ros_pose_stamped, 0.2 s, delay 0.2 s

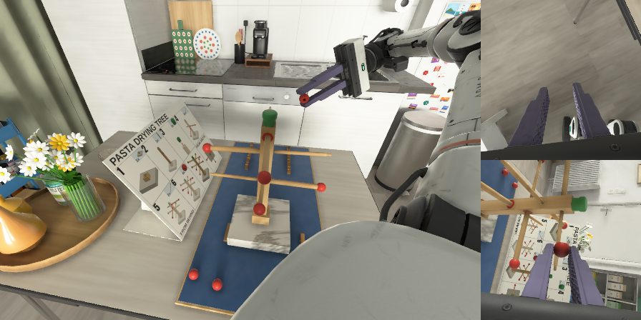R 341 -570 369, 44 81 -39, 36 24 90, 23. L 393 288 274, 24 0 -97, 21 -98 5, 36. Base. Head -50 36. Camera 127 -67 554, 52 -62 -59, -77 -64 0
right_pose: {position: {x: 0.3411, y: -0.5697, z: 0.3690}, orientation: {x: 0.284, y: 0.782, z: 0.548, w: 0.081}}
right_gripper: {position: 0.0228}
left_pose: {position: {x: 0.3934, y: 0.2883, z: 0.2736}, orientation: {x: 0.986, y: 0.109, z: 0.122, w: 0.013}}
left_gripper: {position: 0.0362}
base: {forward: 0.0000, left: 0.0000, turn_left: 0.000}
head: {pan: -0.872, tilt: 0.627}

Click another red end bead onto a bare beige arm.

right_pose: {position: {x: 0.3980, y: -0.5793, z: 0.3462}, orientation: {x: 0.301, y: 0.787, z: 0.534, w: 0.071}}
right_gripper: {position: 0.0000}
left_pose: {position: {x: 0.3929, y: 0.2886, z: 0.2737}, orientation: {x: 0.986, y: 0.109, z: 0.122, w: 0.013}}
